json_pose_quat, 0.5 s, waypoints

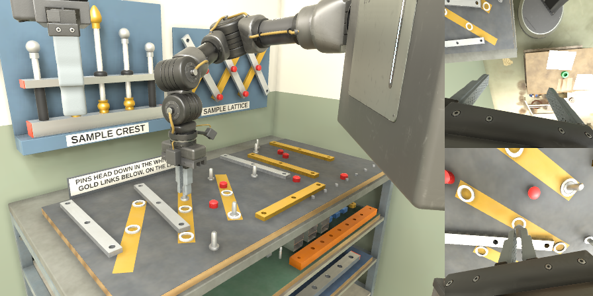R 462 -294 81, 0 0 -100, -87 50 0, 10. L 483 108 377, 0 0 -100, -54 84 0, 110. Camera 265 456 433, 13 -95 -30, -99 -14 1
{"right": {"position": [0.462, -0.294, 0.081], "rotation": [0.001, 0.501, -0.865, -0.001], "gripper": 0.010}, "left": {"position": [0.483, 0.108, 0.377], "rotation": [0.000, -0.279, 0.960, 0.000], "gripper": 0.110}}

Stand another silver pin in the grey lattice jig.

{"right": {"position": [0.462, -0.294, 0.057], "gripper": 0.000}}
